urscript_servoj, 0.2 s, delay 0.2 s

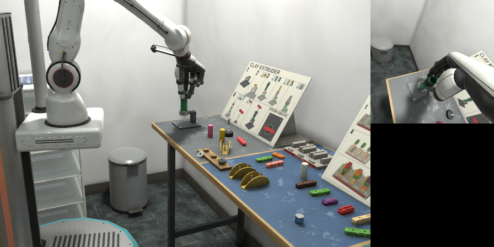R joints -5 6 121 36 46 -97, 537 161 144, -2 0 -100, 55 83 -1, 25, tips 20 44 176, 34 92 178, 9 88 177, -14 58 86, -30 57 77. Torso joints 466. Base. Camera 277 -1434 549, 15 94 -32, 99 -16 1
servoj([-0.0872, 0.1101, 2.1108, 0.6292, 0.8017, -1.7016])
rq_move(209)
set_thumb([0.020, 0.044, 0.176])
set_index([0.034, 0.092, 0.178])
set_middle([0.009, 0.088, 0.177])
set_ring([-0.014, 0.058, 0.086])
set_little([-0.030, 0.057, 0.077])
set_torso([0.466])
set_base([0.000, 0.000, 0.0000])

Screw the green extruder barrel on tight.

servoj([-0.1878, -0.0089, 2.2477, 0.5370, 0.4308, -1.0248])
rq_move(236)
set_thumb([0.024, 0.066, 0.169])
set_index([0.032, 0.079, 0.174])
set_middle([0.008, 0.079, 0.173])
set_ring([-0.014, 0.059, 0.081])
set_little([-0.030, 0.059, 0.074])
set_base([0.000, 0.000, -0.0001])
